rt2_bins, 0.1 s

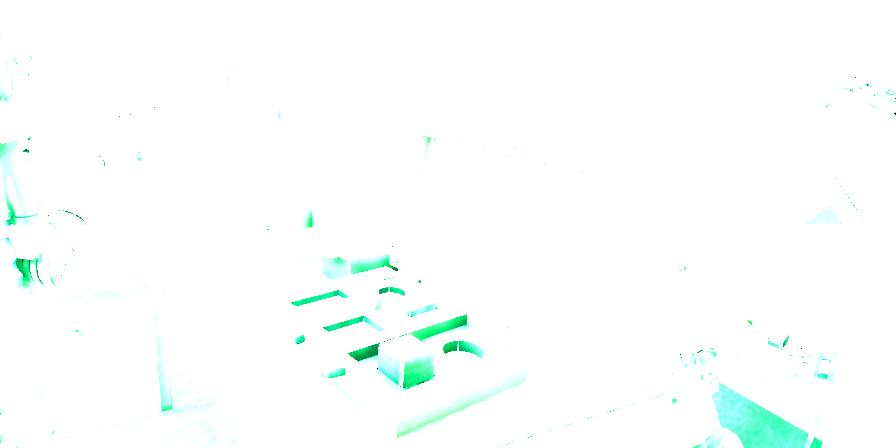R 404 -346 141, 52 -12 -84, -23 -97 0, 43, tips 15 7 124, 14 87 126, 6 44 74, -10 40 66, -21 39 60. Base. Camera -866 -769 495, 95 8 -31, 9 -100 2

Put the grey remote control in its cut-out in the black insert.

0 128 128 128 128 128 128 142 128 128 128 128 128 128 128 128 128 128 128 128 128 128 128 127 126 137
